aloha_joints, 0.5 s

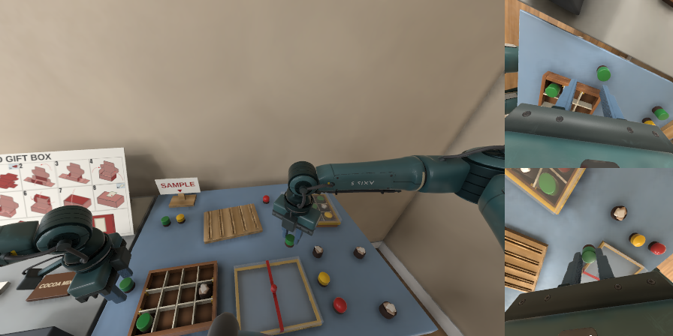R joints 94 45 -104 116 -93 79 -64, 397 -163 86, 0 -1 -100, -70 -71 1, 26. L joints 90 71 -106 129 -98 77 -21, 336 267 68, -1 -3 -100, 98 18 -1, 44. Torso joints 351. Base. Camera 117 -12 518, 83 -11 -55, -13 -99 0
[1.579, 1.233, -1.844, 2.250, -1.713, 1.340, -0.362, 0.40, 1.633, 0.779, -1.818, 2.026, -1.624, 1.376, -1.117, 0.23, 0.351, 0.000, 0.000, 0.000]

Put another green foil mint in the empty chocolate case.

[1.590, 1.222, -1.869, 2.166, -1.729, 1.337, -0.117, 0.40, 1.608, 0.417, -1.783, 1.933, -1.611, 1.374, -0.847, 0.20, 0.352, 0.000, 0.000, 0.000]
